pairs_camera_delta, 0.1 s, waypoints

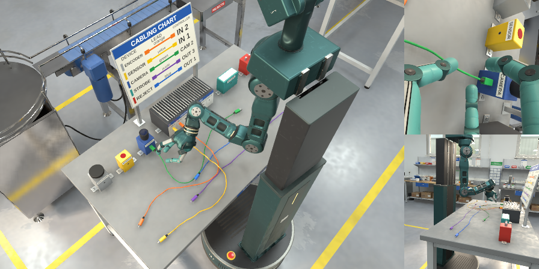R -157 82 1439, -73 52 44, -52 -84 13, 42, tips 0 -29 152, 26 15 153, -25 14 152. Base. Camera 1311, 0 -58 -82

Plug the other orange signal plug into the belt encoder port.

position x=-15 y=+47 z=-26 rotation rx=-0.3 ry=-7.5 rz=-10.5 grip=-1 thumb thumb_x=+0 thumb_y=+0 thumb_z=+0 index index_x=+0 index_y=+0 index_z=+0 middle middle_x=+0 middle_y=+0 middle_z=+0 | base forward=+0 left=+0 turn_left=+0.0
